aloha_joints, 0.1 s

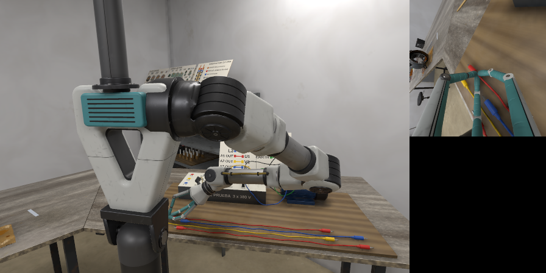R joints 48 43 -87 117 74 -34 150, 403 91 924, -3 78 -63, 3 -63 -78, 2, tips 0 -7 200, 7 2 200, -7 2 200. Torso joints 523. Base. Camera -462 -307 1461, 94 26 -21, 26 -97 -3
[0.831, 0.757, -1.520, 2.041, 1.285, -0.588, 2.613, 0.01, 0.000, -0.007, 0.200, 0.007, 0.002, 0.200, -0.007, 0.002, 0.200, 0.523, 0.000, 0.000, 0.000]

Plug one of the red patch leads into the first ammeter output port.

[0.834, 0.757, -1.519, 2.046, 1.281, -0.593, 2.620, 0.00, 0.000, -0.007, 0.199, 0.001, 0.001, 0.200, -0.001, 0.000, 0.200, 0.523, 0.000, 0.000, 0.000]
